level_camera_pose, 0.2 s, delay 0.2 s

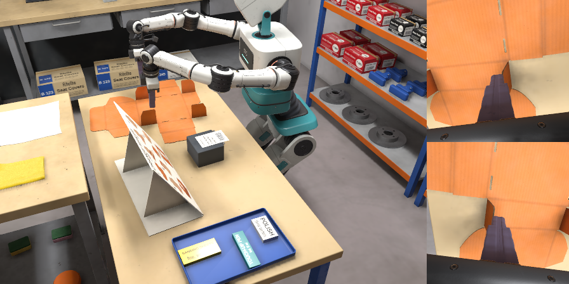R -345 894 1664, 5 98 -19, 25 -20 -95, 0. L -276 893 1465, -10 98 18, 24 19 -95, 0. Base. Camera 1790, -1 60 80, 100 1 0
R414723666505598481525480405000 L431723616490598518524519405000 B500500500

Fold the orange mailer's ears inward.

R413723666503599488525487404015 L448723620471595505524513404015
